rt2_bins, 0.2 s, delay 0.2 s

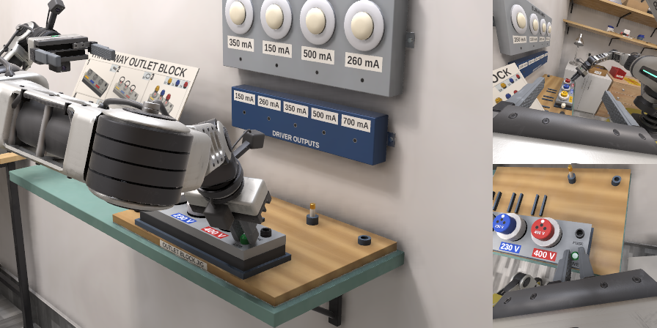R 396 -279 79, 52 24 -82, 42 -91 0, 14. L 385 207 293, 8 -99 -7, -100 -8 1, 110. Camera -225 -1053 506, 60 74 -30, 78 -63 0

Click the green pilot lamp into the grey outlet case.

0 128 128 126 128 128 128 238 128 128 128 128 128 128 0
